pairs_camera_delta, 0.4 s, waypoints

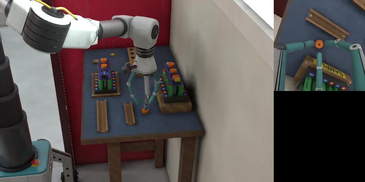R 29 46 1327, 1 84 55, -12 -54 83, 32, tips 0 -22 199, 19 11 200, -19 11 200. Camera 804, -1 -84 -55

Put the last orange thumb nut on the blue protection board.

position x=+1 y=+19 z=+12 grip=-1 thumb thumb_x=+0 thumb_y=+0 thumb_z=+0 index index_x=+0 index_y=+0 index_z=+0 middle middle_x=+1 middle_y=+0 middle_z=+0
